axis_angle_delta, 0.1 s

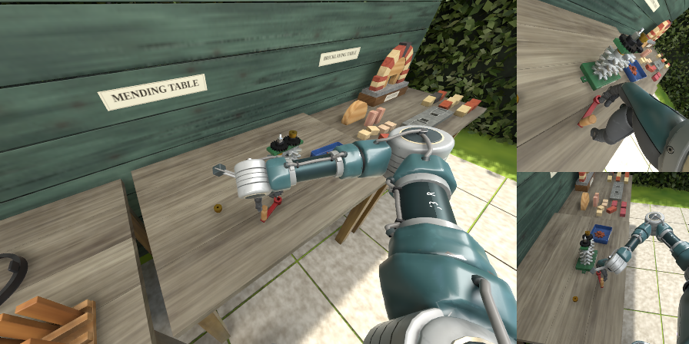R 474 -199 111, 0 -1 -100, 68 -74 1, 54, tips 15 12 124, 24 81 126, 7 81 125, -10 40 66, -22 39 59. Base. Head -23 42. Camera 130 -36 581, 68 -28 -68, -39 -92 0

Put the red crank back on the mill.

position: -0.2 0.2 -1.6; rotation: 0.39 0.16 0.91 0.5; gripper: 5.4; thumb: -0.1 0.0 0.0; index: 0.0 0.0 0.0; middle: 0.0 0.0 0.0; ring: 0.0 -0.1 -0.1; little: 0.0 0.0 0.0
base: 0.0 0.0 0.0
